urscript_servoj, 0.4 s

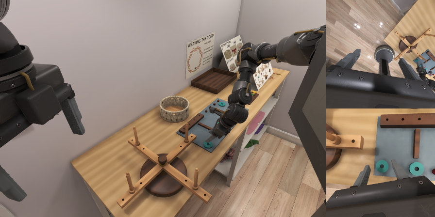R joints 48 63 -113 126 2 -66 -72, 353 -356 878, 48 -10 -87, -20 -98 0, 61. L joints 134 14 -131 74 -78 48 139, 587 236 1352, 0 0 -100, 0 -100 0, 110. Torso joints 893. Camera 367 357 1552, 25 -78 -58, -96 -28 -5
servoj([0.8350, 1.1055, -1.9686, 2.1924, 0.0336, -1.1601, -1.2545]) # right
rq_move(114) # right
servoj([2.3399, 0.2510, -2.2878, 1.2913, -1.3564, 0.8361, 2.4255]) # left
rq_move(0) # left
set_torso([0.893])

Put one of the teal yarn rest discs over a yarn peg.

servoj([0.8133, 1.0885, -1.9740, 2.1596, 0.0938, -1.1458, -1.2972]) # right
servoj([2.3390, 0.2496, -2.2895, 1.2882, -1.3565, 0.8376, 2.4234]) # left
